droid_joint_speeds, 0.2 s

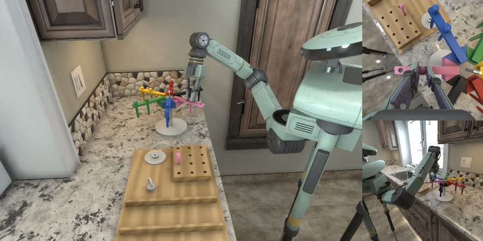R joints 53 108 -54 93 126 -108 -34, 649 42 209, -2 31 -95, 100 5 0, 16. Torso joints 601. Base. Camera 146 832 654, 49 -70 -52, -82 -57 -2

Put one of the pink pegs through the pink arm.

[0.00, -0.01, -0.01, 0.01, -0.01, 0.01, 0.00, 0.90, 0.000, 0.000, 0.000, 0.00]
